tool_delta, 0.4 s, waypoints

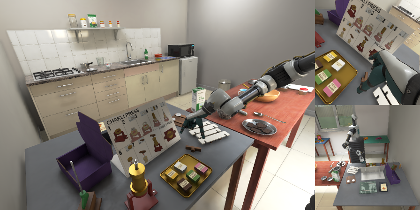R 153 463 649, -11 97 -23, -87 2 49, 71, tips 15 -12 123, 15 104 124, 6 43 75, -10 40 66, -21 39 60. Base. Camera 594, -2 41 91, 100 5 0

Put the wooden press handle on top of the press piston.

R431505553505520477501t500500500i500501500m500500500r500500499l500500500 B500500500
